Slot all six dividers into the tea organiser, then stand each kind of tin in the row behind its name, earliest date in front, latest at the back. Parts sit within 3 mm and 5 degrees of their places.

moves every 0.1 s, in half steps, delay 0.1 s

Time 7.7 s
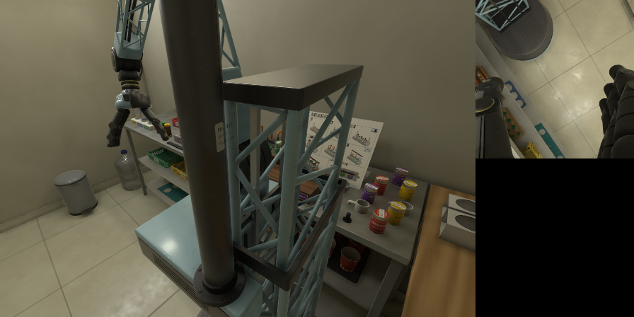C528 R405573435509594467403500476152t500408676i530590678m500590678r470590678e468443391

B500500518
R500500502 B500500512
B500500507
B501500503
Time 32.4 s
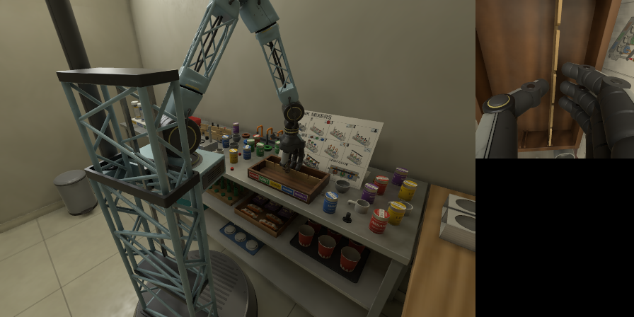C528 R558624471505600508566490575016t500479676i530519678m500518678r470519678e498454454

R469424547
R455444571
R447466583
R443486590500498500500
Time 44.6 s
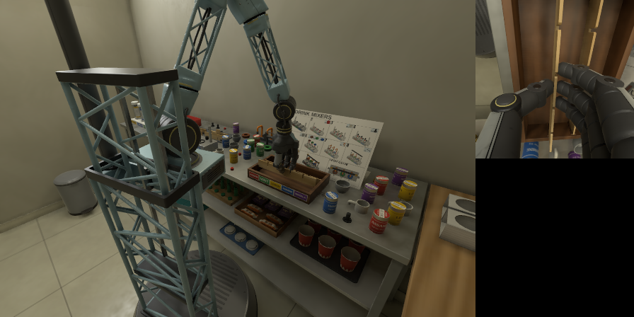C528 R548622459506599509566489574000t500488676i530511678m500510678r470510678e492450449

hold
R503508499499500502500
R503516499501500503500
R503522499501500503500
R501524498503500504500
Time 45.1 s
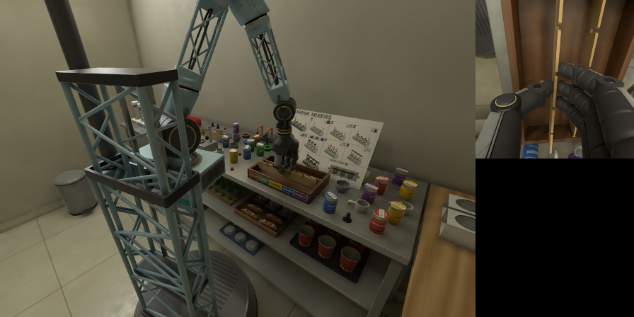C528 R548624459505599510566489574000t500488676i530511678m500510678r470510678e495451450

R501524498
R501522498
R501516498
R500512500
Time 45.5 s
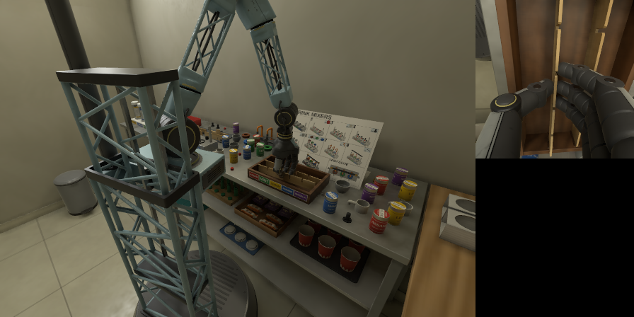C528 R548629459504599510566490574000t500488676i530511678m500510678r470510678e501454449

R500508500
hold
R499502502
hold
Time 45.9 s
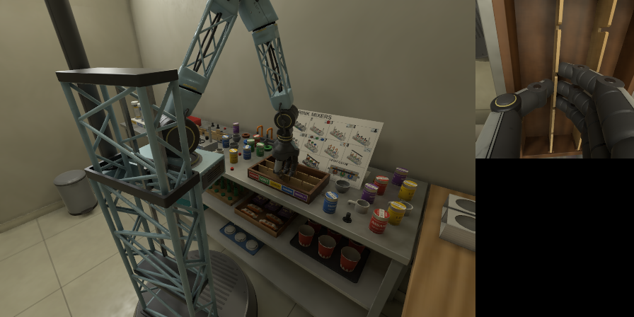C528 R548630459504599511566490574000t500488676i530511678m500510678r470510678e502454449

Rt500509496i500496499m500494498r500495498
Rt500503499i500498500m500498500r500498500
Rt500499500i500501500m500501500r500501500
hold
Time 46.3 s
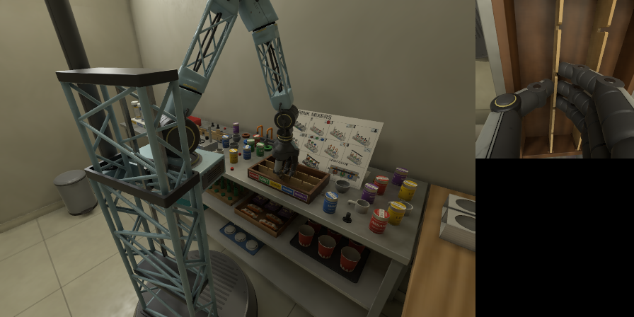C528 R548630459504599511566490574001t500487676i530512678m500511679r470511679e502454449

Rt500499500
Ri500501500m500501500r500501500
Rt500497500i500503500m500503500r500503500
Rt500493500i500507500m500507500r500507500
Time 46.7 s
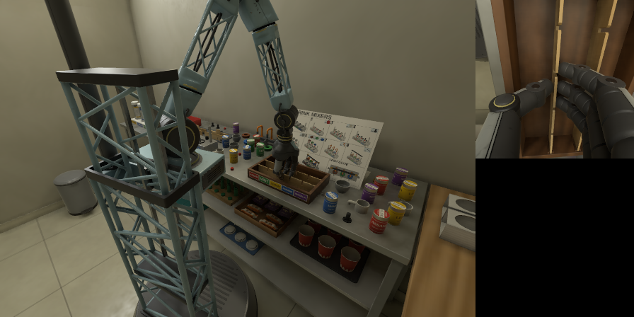C528 R548630459504599510566490574004t500486676i530513678m500513679r470512678e502454449

Rt500492500i500507500
Rt500495500i500504500
Ri500501500
R501500498m500500499
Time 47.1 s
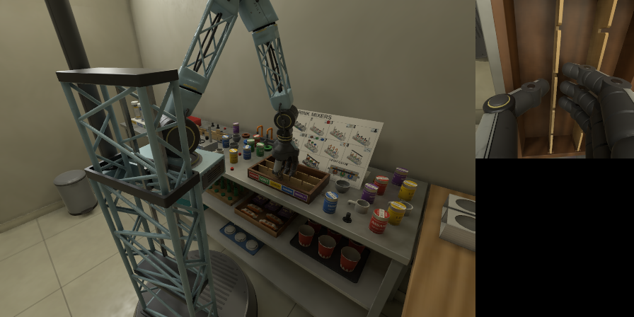C528 R548630459504599510566490574016t500479676i530519678m500519679r470518678e502454449

R501494498
R499468502
R496440507
R485422529e413462490
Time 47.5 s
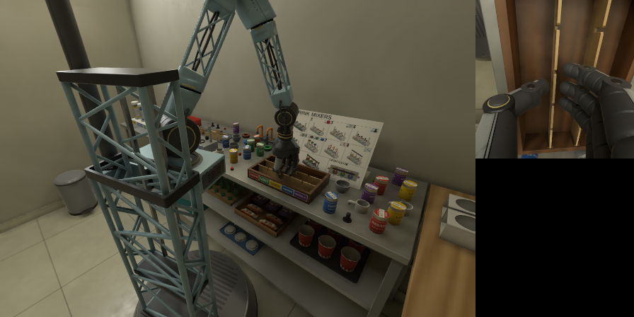C528 R548624460504599511566489574016t500479676i530519678m500518678r470518678e495451449

R475424553e414464479
R465444577498498499500e429474493
R462468593
R458486604500498500500
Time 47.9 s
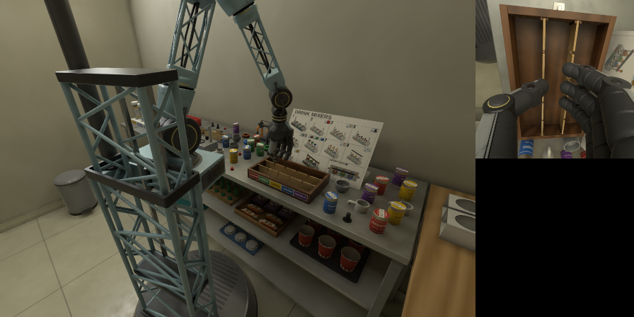C528 R542611475505599510566489575016t500479676i530519678m500518678r470518678e479445448

R456496603500496500500
R454498603
R456500603500498500500
R456500603501496498500
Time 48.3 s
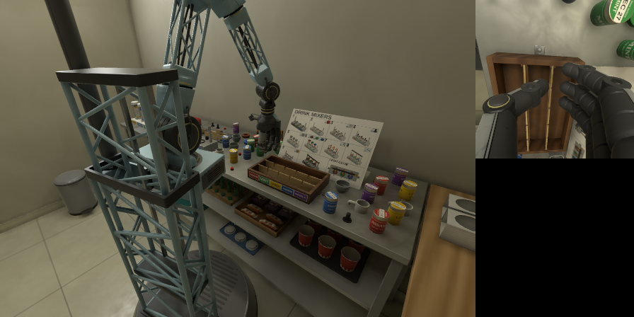C528 R532611497505599509564490576016t500479676i530519678m500518678r470518678e473446456

R455500603
R451500601
R447500599502496501500
R446500598
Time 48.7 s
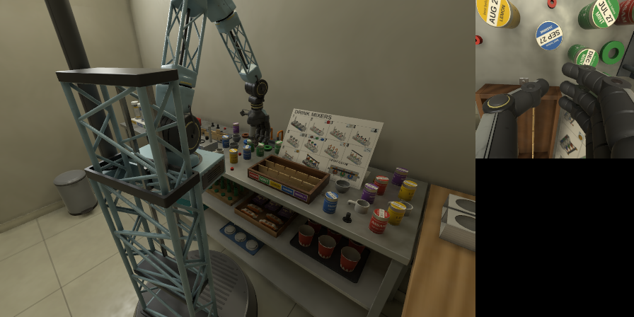C528 R522611519505599510562489577016t500479676i530519678m500518678r470518678e468448466

R443500594500496500500
R439498593
R437498593503498499500
R436500591503498499500e459516542
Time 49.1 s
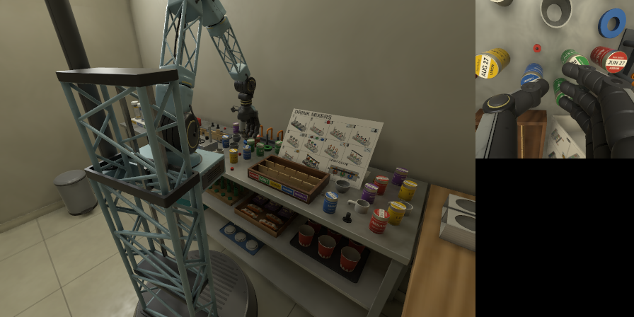C528 R509611539506599510561489579016t500479676i530519678m500518678r470518678e461451475

R432500589501496498500
R429500587
R427500582500496500500
R423500580
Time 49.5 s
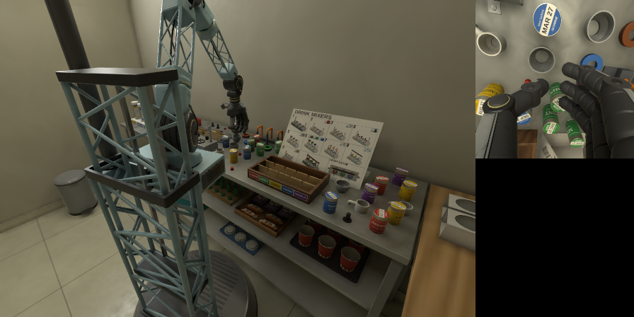C528 R494611558506599509559489580016t500479676i530519678m500518678r470518678e451456484

R420500578
R420498578503498499500
R421498576503496499500
R418500577
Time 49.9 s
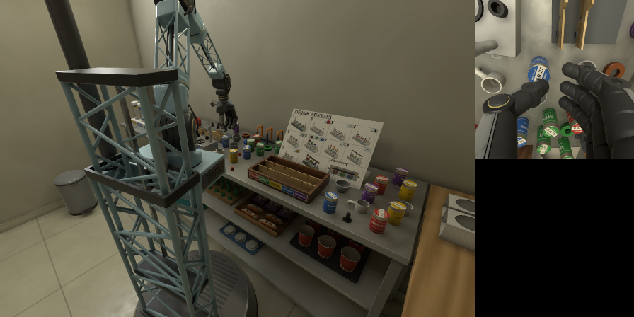C528 R477611575507599510557488581016t500479676i530519678m500518678r470518678e442460491

R419502575500496500500
R423502571
R434502563e459530528
R455512544
